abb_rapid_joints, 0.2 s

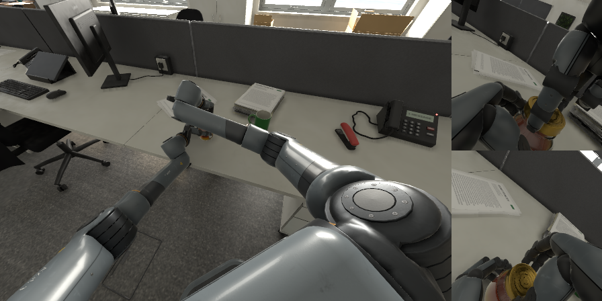R joints 52 29 -43 75 18 -96 85, 710 -206 834, 0 0 -100, 67 -74 0, 50, tips 16 12 124, 27 79 125, 6 79 124, -13 42 57. L joints 54 -1 -59 36 -2 0 126, 716 -203 781, 10 -90 -42, -99 -11 -1, 62, tips 17 0 124, 26 -78 125, 6 -80 124, -15 -76 121. Torso joints 551. Camera 121 -34 1304, 60 -29 -75, -44 -90 0
T_ROB_R: MoveAbsJ [52.4,29.2,-43.0,74.8,18.1,-95.6,85.0], vmax, fine, tool0;
T_ROB_R: g_MoveTo 50.2;
T_ROB_R: Set_thumb [16.5,12.5,123.5];
T_ROB_R: Set_index [26.5,79.5,124.6];
T_ROB_R: Set_middle [5.6,78.9,124.3];
T_ROB_R: Set_ring [-13.4,41.7,56.8];
T_ROB_L: MoveAbsJ [53.9,-0.8,-58.6,35.7,-2.2,0.0,125.7], vmax, fine, tool0;
T_ROB_L: g_MoveTo 62.1;
T_ROB_L: Set_thumb [16.6,0.0,124.4];
T_ROB_L: Set_index [26.3,-77.7,124.6];
T_ROB_L: Set_middle [5.6,-79.5,124.4];
T_ROB_L: Set_ring [-15.2,-76.3,121.2];
Set_torso [551.1];

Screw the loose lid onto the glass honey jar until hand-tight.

T_ROB_R: MoveAbsJ [60.0,20.4,-42.8,58.1,17.1,-106.1,103.6], vmax, fine, tool0;
T_ROB_R: g_MoveTo 35.7;
T_ROB_R: Set_thumb [22.3,57.3,109.5];
T_ROB_R: Set_index [24.5,55.6,119.5];
T_ROB_R: Set_middle [5.6,57.3,118.1];
T_ROB_R: Set_ring [-13.3,41.0,57.6];
T_ROB_L: MoveAbsJ [53.8,-0.8,-58.4,36.0,-2.4,-0.3,125.7], vmax, fine, tool0;
T_ROB_L: g_MoveTo 47.6;
T_ROB_L: Set_thumb [21.4,-44.0,119.4];
T_ROB_L: Set_index [24.4,-53.5,118.7];
T_ROB_L: Set_middle [5.6,-66.3,121.3];
T_ROB_L: Set_ring [-15.2,-68.4,119.3];
